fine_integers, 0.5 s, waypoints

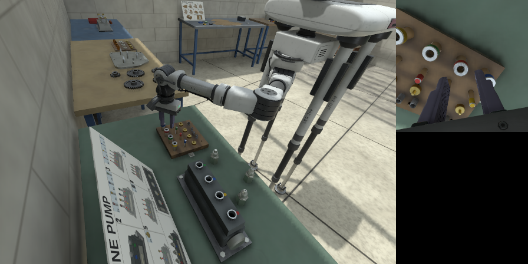R 761 -153 87, -1 0 -100, 56 -83 0, 36. Base. Camera 1063 439 596, -49 -60 -64, -81 58 8
76100,-15265,8744,-30007,-9278,126,3569,0,0,0

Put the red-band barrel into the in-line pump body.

76667,-14913,6321,-29898,-9397,32,3569,0,0,0
